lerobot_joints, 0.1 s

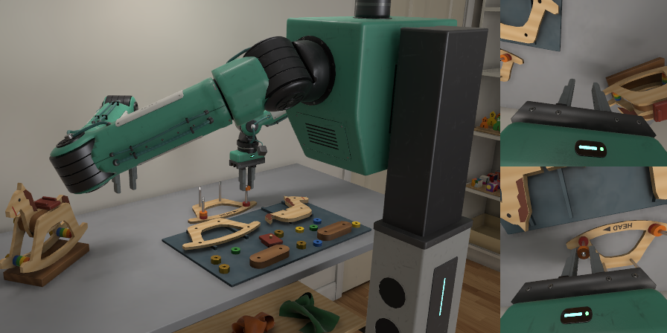R joints 80 25 -112 89 -100 63 -112, 584 -104 76, 1 0 -100, 0 100 0, 22. L joints 47 53 -53 103 67 -95 40, 561 334 176, 0 -1 -100, 1 100 -1, 34. Torso joints 720. Base. Camera -684 951 673, 73 -61 -31, -64 -77 2
{"right_j1.pos": 80.1, "right_j2.pos": 25.1, "right_j3.pos": -112.3, "right_j4.pos": 88.6, "right_j5.pos": -99.8, "right_j6.pos": 63.1, "right_j7.pos": -112.2, "right_grip.pos": 20, "left_j1.pos": 47.1, "left_j2.pos": 53.0, "left_j3.pos": -53.3, "left_j4.pos": 102.7, "left_j5.pos": 66.6, "left_j6.pos": -94.8, "left_j7.pos": 40.2, "left_grip.pos": 31, "t1.pos": 720.5, "forward.pos": 0.0, "left.pos": 0.0, "turn_left.pos": 0.0}

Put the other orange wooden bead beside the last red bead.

{"right_j1.pos": 79.2, "right_j2.pos": 24.6, "right_j3.pos": -112.5, "right_j4.pos": 87.6, "right_j5.pos": -100.3, "right_j6.pos": 62.4, "right_j7.pos": -112.4, "right_grip.pos": 11, "left_j1.pos": 47.1, "left_j2.pos": 53.0, "left_j3.pos": -53.3, "left_j4.pos": 102.6, "left_j5.pos": 66.6, "left_j6.pos": -94.8, "left_j7.pos": 40.1, "left_grip.pos": 31, "t1.pos": 720.4, "forward.pos": 0.1, "left.pos": 0.2, "turn_left.pos": 0.0}
